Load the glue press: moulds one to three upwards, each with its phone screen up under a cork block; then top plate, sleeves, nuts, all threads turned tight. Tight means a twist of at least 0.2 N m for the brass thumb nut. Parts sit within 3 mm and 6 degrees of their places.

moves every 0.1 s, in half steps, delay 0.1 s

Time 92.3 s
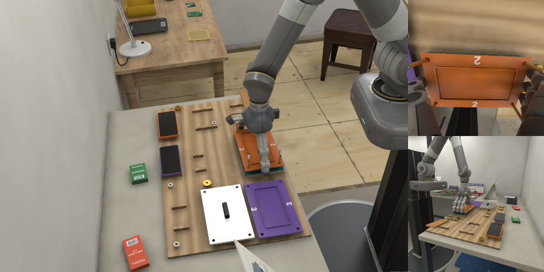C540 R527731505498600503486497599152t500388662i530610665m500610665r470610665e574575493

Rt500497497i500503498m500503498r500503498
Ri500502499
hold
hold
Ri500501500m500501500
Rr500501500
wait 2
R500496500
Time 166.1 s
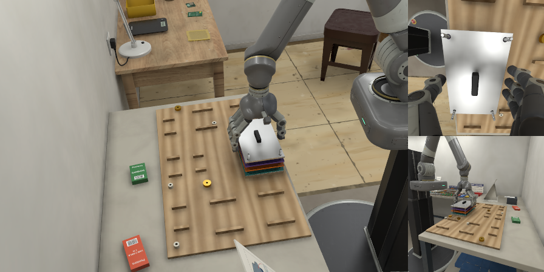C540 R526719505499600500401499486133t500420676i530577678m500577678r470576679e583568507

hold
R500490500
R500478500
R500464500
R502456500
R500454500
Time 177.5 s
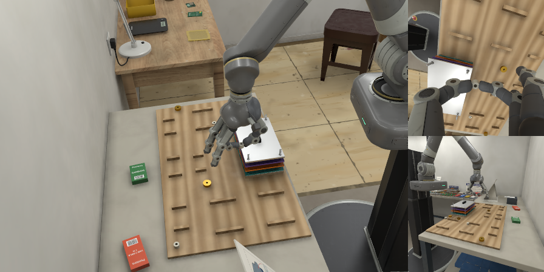C540 R513706480499600499406498466011t500481657i530595676m500515659r470595676e583569500

R511522501
R502518501
R500512502
hold
hold
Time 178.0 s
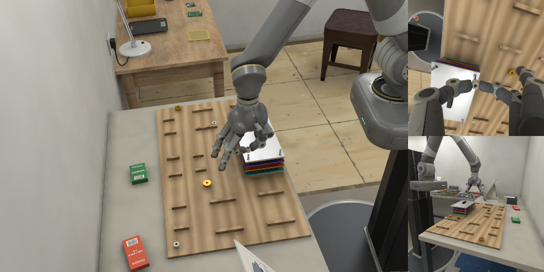C540 R517711481500600500406500466011t500481657i530595676m500515659r470595676e582569499

R500500500
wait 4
R500502500
R502504500
R502506500500502498500
R500508500
R500508500
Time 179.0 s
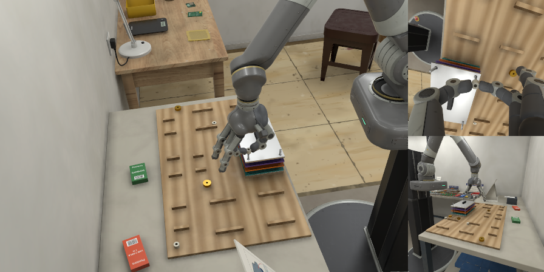C540 R518713481500600500406500467011t500481657i530595676m500515659r470595676e581570499

R500508500
R500510500
R500512500
R500510500
R500510502
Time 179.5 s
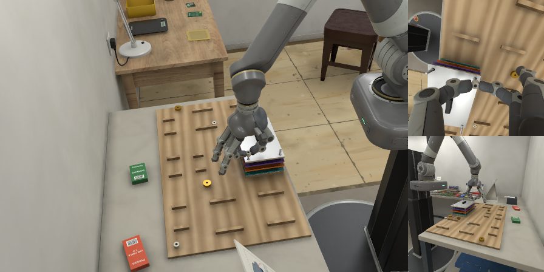C540 R517716481501600500406500467011t500481657i530595676m500515659r470595676e579571499

R500510502
R500510500
R500510500
R500510500
R502508500
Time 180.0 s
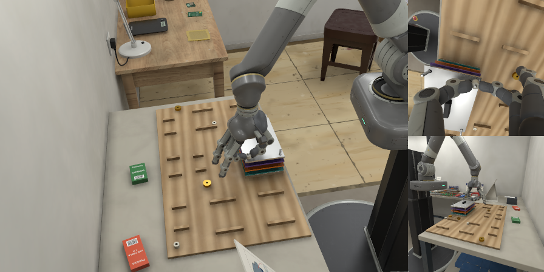C540 R517718481501600500406500467011t500481657i530595676m500515659r470595676e577572499

R500506500
R500504500
hold
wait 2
Rt500501500m500497499
Rt500501500m500499500
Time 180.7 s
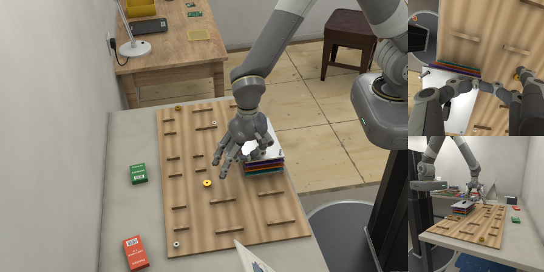C540 R517720481501600500406500467011t500481657i530595676m500515659r470595676e576573498

Rt500498500m500501500
Rt500497500m500503500
Rt500496500m500504500
Rt500495500i500509496m500506500r500508496
Ri500517491m500505500r500517491
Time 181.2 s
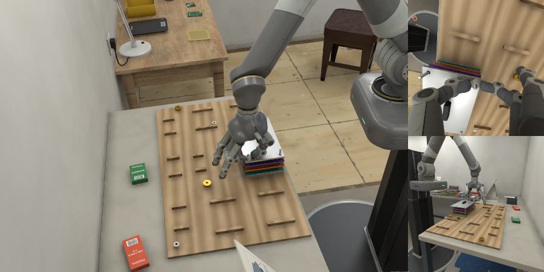C540 R517720481500600500406500467016t500478658i530595676m500518660r470595676e576573498

Rt500498500i500521487r500517490
Ri500518487r500515490
Rm500501500r500511491
Ri500508493r500511491
Ri500505496
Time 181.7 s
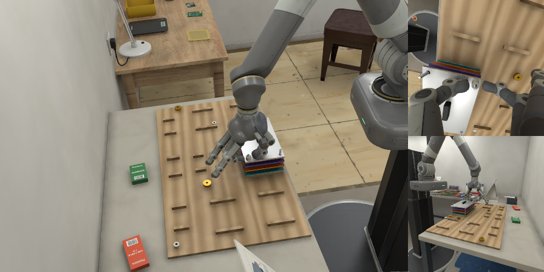C540 R517720481500600500406500467025t500475657i530619662m500523660r470616664e576573498

Rr500505496
Ri500502499
hold
R500494502
R499486502i500501499
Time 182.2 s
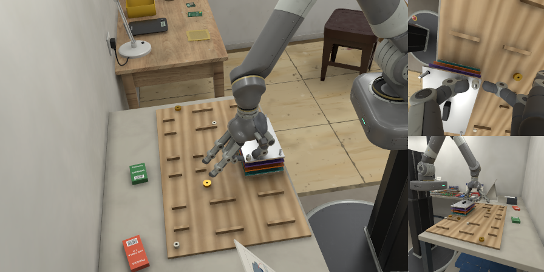C540 R517720481500600500406500467025t500475658i530624658m500523660r470625657e576573498

R496476509i500502498
R492466518500502500500
R486460534500506500500
R479460555500510500500
R473468571500512500500i500503497
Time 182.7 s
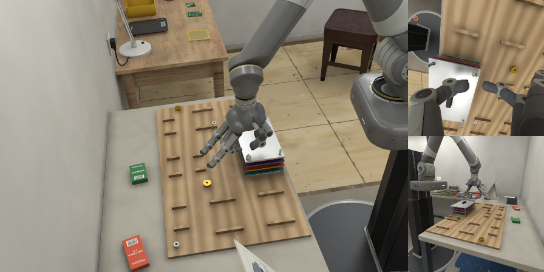C540 R516712485500600500405500469025t500475658i530623659m500523660r470625657e580570501

R468476584500514500500
R463484592500516500500
R461492592500516502500
R462500594500516502500
R464506594500516502500
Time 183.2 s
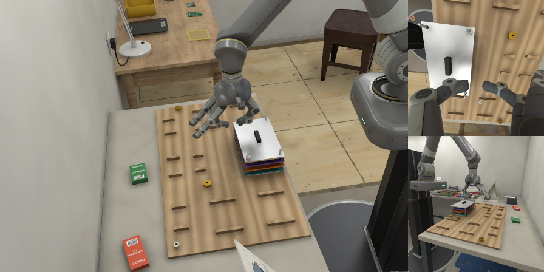C540 R507706508499600499402499482025t500475658i530622659m500523660r470625657e580570509

R464514594500516502500
R463522592500516502500
R464530587502516501500
R468540584502514501500
R473548571500512502500
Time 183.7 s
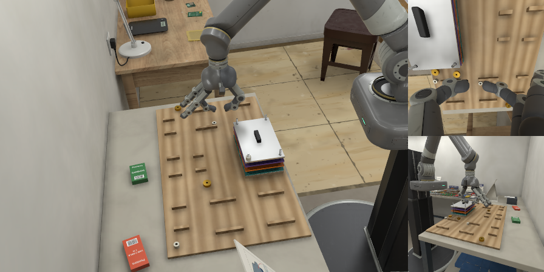C540 R496711534499600500400499497025t500475658i530622659m500523660r470625657e570577518

R477554555500510502500
R485552537500506502500
R493546520500504502500
R497536511
R499528502
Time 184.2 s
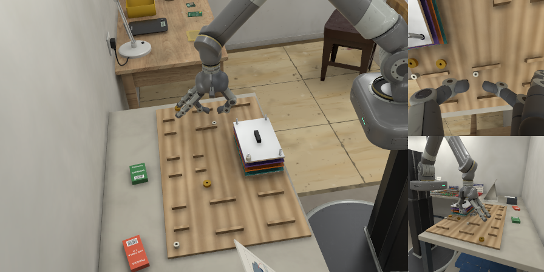C540 R491725548498600500400498506025t500475658i530622659m500523660r470625657e560587526

R500520500
R500512500
R500506500
hold
hold
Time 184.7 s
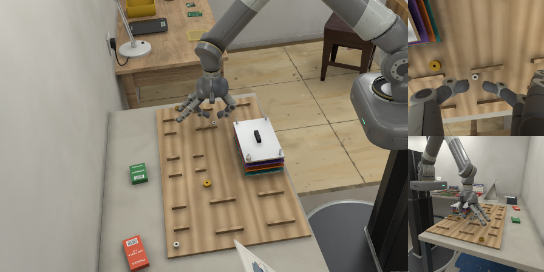C540 R491730548498600500400498506025t500475658i530622659m500523660r470625657e558590527

R502500500
hold
hold
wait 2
R500510500
R500522500
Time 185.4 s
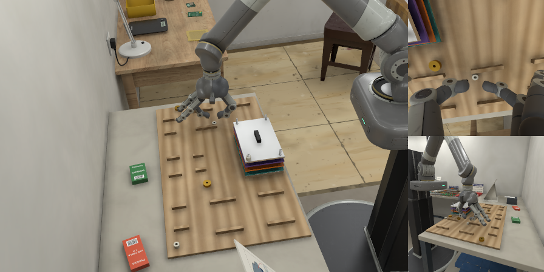C540 R491730548498600500400498506025t500475658i530622659m500523660r470625657e558590527

R500528500
R500526500
R502520500
R500516500
R500512500
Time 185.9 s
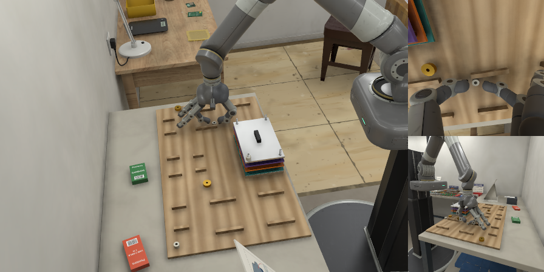C540 R491736548498600500400498506025t500475658i530622659m500523660r470625657e555593528

R500510500t500504500i500502498m500496500
R500506500t500505500m500495500
R500504500m500495500
Rt500504500m500495500
Rm500495500
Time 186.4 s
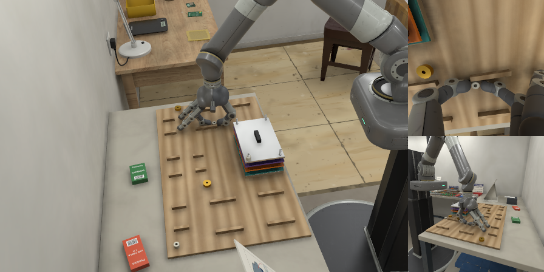C540 R491739548498600500400498506017t500479657i530621660m500519660r470625657e554595528

Rt500503500m500495500
Rt500499500m500499499
Rt500501499i500501499m500497498r500497503
Rt500502498i500496503m500495496r500493506
Ri500493506m500495497r500493506
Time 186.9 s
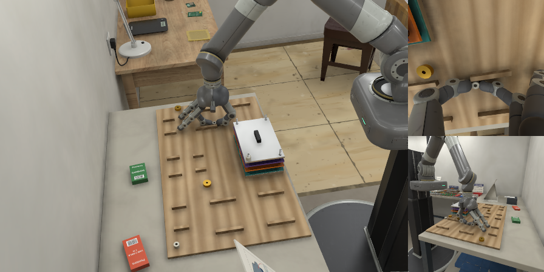C540 R491739548498600500400498506013t500480658i530621660m500516660r470624657e554595528

Rt500503499i500492506m500494498r500492506
Ri500493505r500492506
Ri500493505r500492506
Ri500493505r500492505
R502494500i500493505r500492505
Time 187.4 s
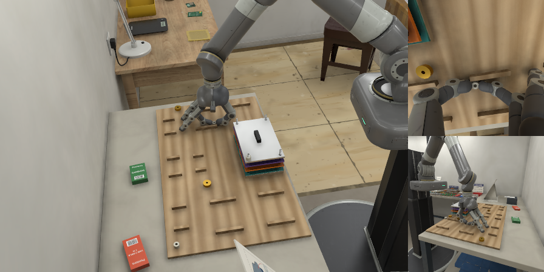C540 R491738548497600500400497506011t500480657i530614666m500514660r470614666e554594528

R504482499i500494504r500492505
R507466494i500497502r500492505
R509450487r500492505
R518440475i500498501
R532436463500500498500
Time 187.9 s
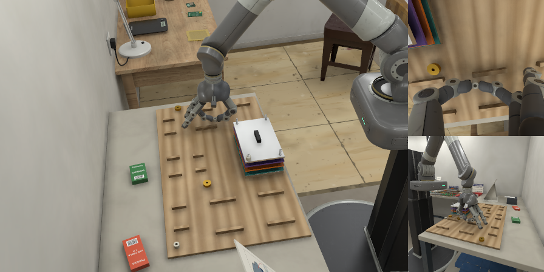C540 R492731547497600500400497506011t500480657i530608671m500514660r470603673e558590526

R544432452
R548434445501500496500i500497501
R547444443
R543456448i500496502
R537468458i500495503
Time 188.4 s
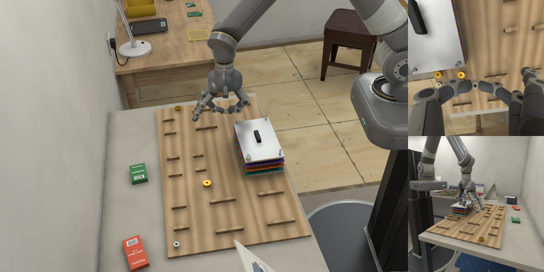C540 R503714533498600501400498506011t500480657i530603673m500514660r470600675e573575517

R529480468
R519496477499500496500
R511508487
R503514495
R500512498
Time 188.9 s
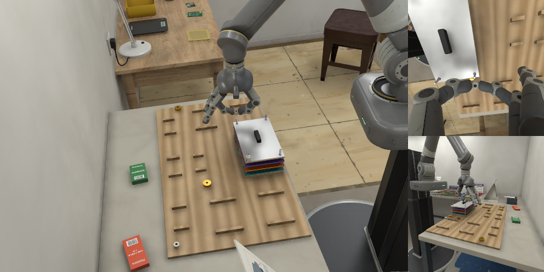C540 R511710525500600500400500506011t500480657i530598676m500514660r470600675e579571513

hold
R500500500
hold
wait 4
R500502500
R502506500
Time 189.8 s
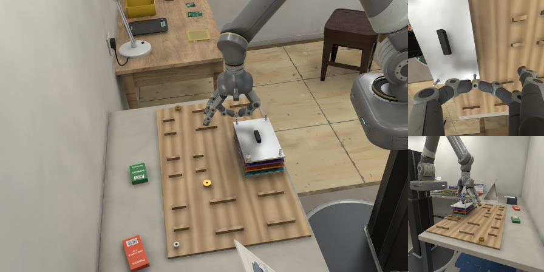C540 R511711525500600500400500506011t500480657i530598676m500514660r470600675e578571513

R502508501
R502508501
R500508500
R500508500
R500510500
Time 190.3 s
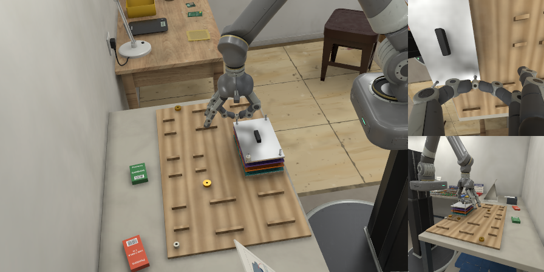C540 R511714525500600500400500506011t500480657i530598676m500514660r470600675e577572513

R500512500
R500512500
R500510500
R500508500
R500510500
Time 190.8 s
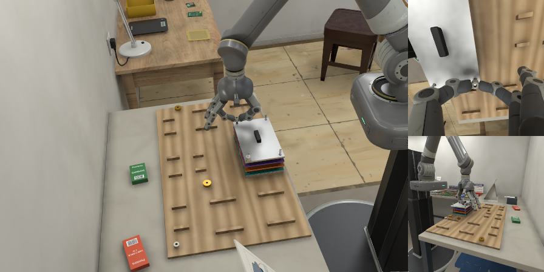C540 R511717525500600500400500506011t500480657i530598676m500514660r470600675e575573514

R500510500
R502510500
R502510500
R500508500
hold
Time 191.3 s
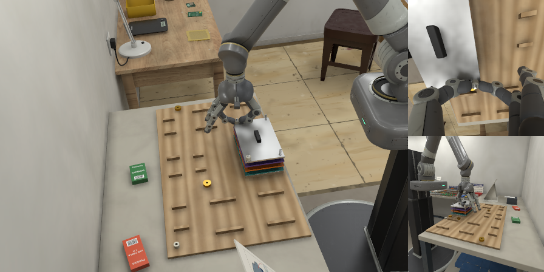C540 R511719525500600500400500506011t500480657i530598676m500514660r470600675e573574514

hold
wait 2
Rm500496498
Rt500501500m500499500
Rt500499500m500501500
Rt500498500m500502500
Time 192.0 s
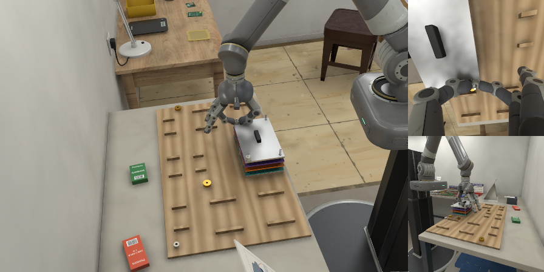C540 R511720525500600500400500506012t500480657i530598676m500515660r470600675e573575514

Rt500496500m500503500
Rt500495500m500504500
Ri500513492m500506500r500512492
Rt500498500i500520487r500518488
Ri500519487r500519487
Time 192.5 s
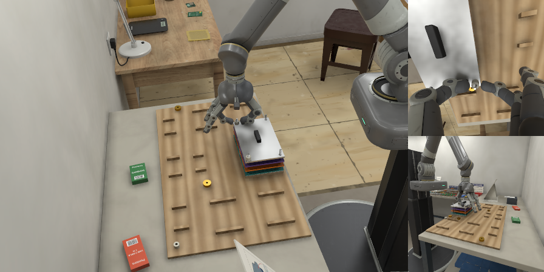C540 R511720525500600500400500506022t500475657i530604672m500521660r470605671e573575514

Ri500514489r500514490
Ri500509493r500508493
Ri500506495r500504496
Rr500504497
hold
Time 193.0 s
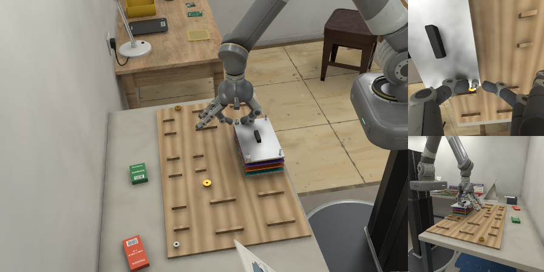C540 R511720525500600500400500506025t500475657i530624658m500523660r470620661e573575514

Ri500503497r500504496
R500498500
R500490500
R500480498
R496468491500502500500
